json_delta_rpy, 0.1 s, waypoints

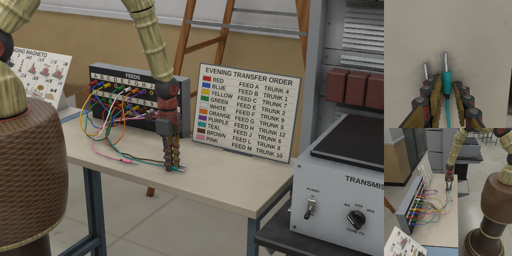R 547 -173 21, 0 -3 -100, -98 -21 0, 19. Base. Camera -638 -1324 803, 70 62 -36, 66 -75 -1

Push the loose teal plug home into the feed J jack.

{"arm": {"position": {"x": 0.2, "y": 0.0, "z": -0.3}, "rotation": {"roll": -0.1, "pitch": -0.1, "yaw": 0.8}, "grip": 0.00}, "base": {"forward": 0.1, "left": -0.2, "turn_left": 0.0}}
